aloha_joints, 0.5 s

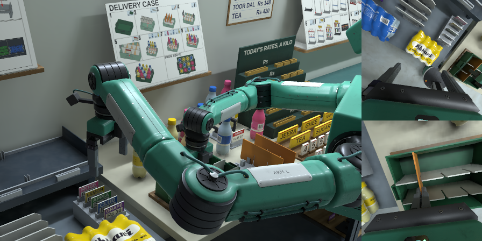R joints 77 10 -85 93 77 -94 102, 530 65 86, 0 0 -100, -34 -94 1, 2. L joints 104 60 -87 90 -83 105 -149, 601 422 308, 0 0 -100, 0 -100 0, 110. Torso joints 591. Base. Camera 30 1241 901, 39 -81 -43, -89 -46 7
[1.819, 1.047, -1.516, 1.566, -1.441, 1.838, -2.601, 1.00, 1.345, 0.174, -1.478, 1.629, 1.352, -1.637, 1.782, 0.02, 0.591, 0.000, 0.000, 0.000]

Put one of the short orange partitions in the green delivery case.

[1.819, 1.046, -1.517, 1.565, -1.442, 1.838, -2.601, 1.00, 1.327, 0.177, -1.489, 1.622, 1.334, -1.620, 1.776, 0.00, 0.590, 0.000, 0.000, 0.000]
